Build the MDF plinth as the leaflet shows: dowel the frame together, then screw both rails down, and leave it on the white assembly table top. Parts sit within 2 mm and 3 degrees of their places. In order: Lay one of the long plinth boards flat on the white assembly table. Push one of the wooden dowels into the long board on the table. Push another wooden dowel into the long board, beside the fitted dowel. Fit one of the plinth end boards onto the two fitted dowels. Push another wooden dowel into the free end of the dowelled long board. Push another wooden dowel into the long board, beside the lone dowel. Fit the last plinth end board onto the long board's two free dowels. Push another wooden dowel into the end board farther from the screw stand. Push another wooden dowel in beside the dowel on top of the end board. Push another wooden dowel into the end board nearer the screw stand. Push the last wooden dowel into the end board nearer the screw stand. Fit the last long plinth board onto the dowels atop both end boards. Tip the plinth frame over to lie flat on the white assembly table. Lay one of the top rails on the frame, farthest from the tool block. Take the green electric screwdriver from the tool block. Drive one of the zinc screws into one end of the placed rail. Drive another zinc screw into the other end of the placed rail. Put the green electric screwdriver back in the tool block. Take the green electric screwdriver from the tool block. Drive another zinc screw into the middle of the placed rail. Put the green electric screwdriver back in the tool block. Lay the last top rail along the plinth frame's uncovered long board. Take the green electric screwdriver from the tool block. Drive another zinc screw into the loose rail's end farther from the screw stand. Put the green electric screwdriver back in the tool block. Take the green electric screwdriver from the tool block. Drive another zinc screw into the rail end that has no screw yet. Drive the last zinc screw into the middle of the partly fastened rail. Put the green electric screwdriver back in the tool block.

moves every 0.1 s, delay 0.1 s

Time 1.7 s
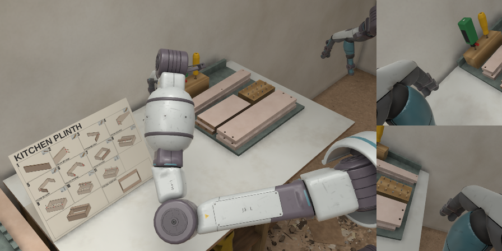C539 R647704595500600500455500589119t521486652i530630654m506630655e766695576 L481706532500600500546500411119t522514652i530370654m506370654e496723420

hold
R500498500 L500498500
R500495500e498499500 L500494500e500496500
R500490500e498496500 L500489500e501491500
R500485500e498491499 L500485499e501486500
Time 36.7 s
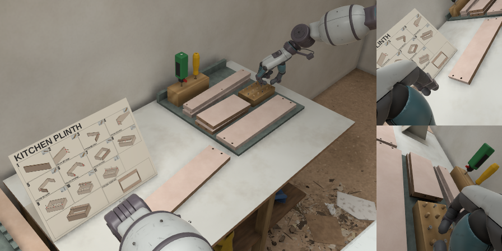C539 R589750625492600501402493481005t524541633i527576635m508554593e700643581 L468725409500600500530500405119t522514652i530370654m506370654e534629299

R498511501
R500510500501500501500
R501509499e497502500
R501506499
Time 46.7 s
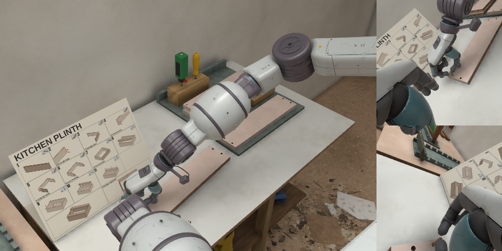C539 R464758462493600501403493476003t524541633i527574635m508555581e582656520 L468725409500600500530500405119t522514652i530370654m506370654e534629299

R490496496i500502500m500499508
R490503496m500499509
R493508499m500500507
R498510500
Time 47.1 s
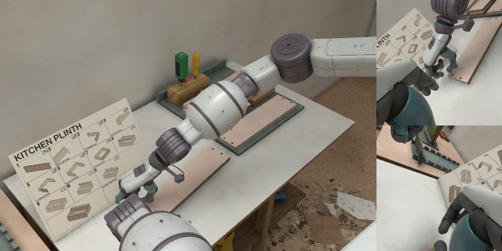C539 R460757461493600501403493476005t524540633i527576635m508554589e580655517 L468726409500600500530500405119t522514652i530370654m506370654e534629299

R500510500
R500513500
R499515500
R499517500t501498503
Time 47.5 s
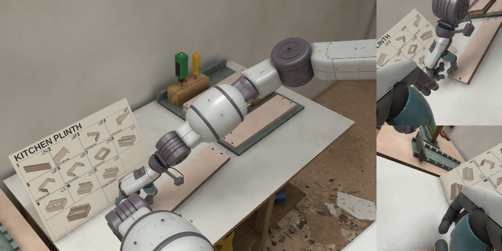C539 R460760461493600501403493476004t524541631i527576635m508554592e580657515 L469725409500600500530500405119t522514652i530370654m506370654e534629299

R499518501
R499517501t501498505
hold
Rt502497507
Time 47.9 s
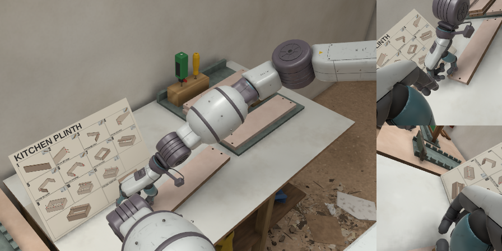C539 R461761461493600501403494476003t523542629i527576635m508554592e580658514 L469725409500600500530500405119t522514652i530370654m506370654e534629299

Rt502496507
R498514501t502496508
R499504500501499502500t503495509e500498503
R500492501501498502500
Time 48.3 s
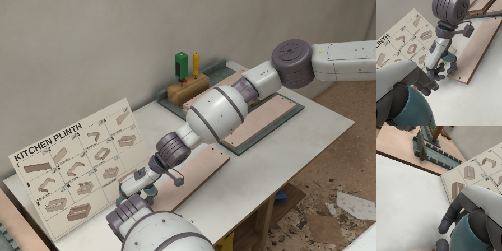C539 R461761461493600501403494476002t523543630i527576635m508554592e580658515 L469726409500600500530500405119t522514652i530370654m506370654e534629299

R503478508t503493508
R508466519500501501500t502494504
R516467533t499500498e516474537
R523481543t498503495m500500501e521479540
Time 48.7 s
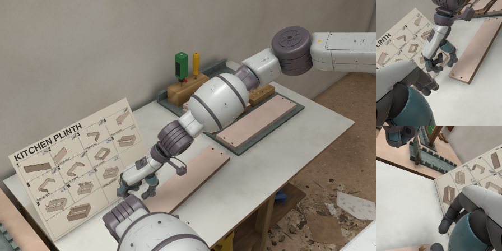C539 R463750466492600502403493475009t526537639i527576635m508554592e582652523 L467725409500600500530500405119t522514652i530370654m506370654e534629298

R525493549e525486541
R524498550t499502497e526489539
R523498549e527489536
R525498549e527489533
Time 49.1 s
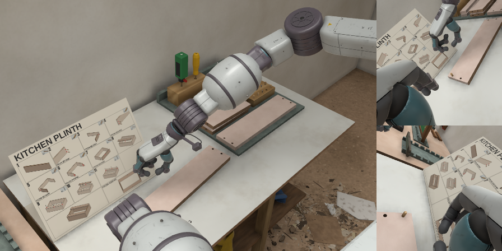C539 R474746487491600502403492476005t524540634i527576635m508554593e593644540 L468725409500600500530500405119t522514652i530370654m506370654e534629298

R526499549e528489531
R526499549e527489529
R525500548e527488526
R525500549e527487524
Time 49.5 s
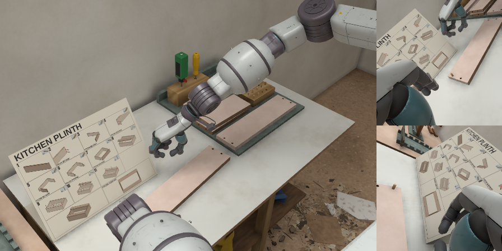C539 R485745508491600502403492476005t524540633i527576635m508554593e605640554 L468725409500600500530500405119t522514652i530370654m506370654e534629298

R525498548e527486523
R527498547e528486522
R529497545e529486521
R530493545e531485520
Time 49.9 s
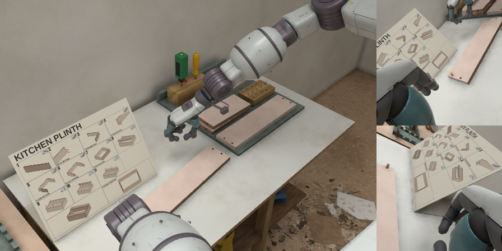C539 R497744528492600502403492476005t524540633i527576635m508554593e618634564 L468726409500600500530500405119t522514652i530370654m506370654e534629298

R533495543e534490520
R535495542e542502522
R536496541e545506521
R537496540e543502517
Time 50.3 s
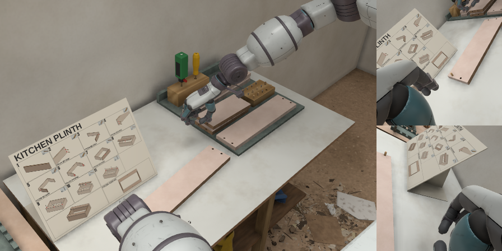C539 R512741547492600502403492476005t524540633i527576635m508554593e635631573 L468726409500600500530500405119t522514652i530370654m506370654e534629298

R536495540e542500515
R537497539e542503513
R538501539e542507511
R536498540e543507509
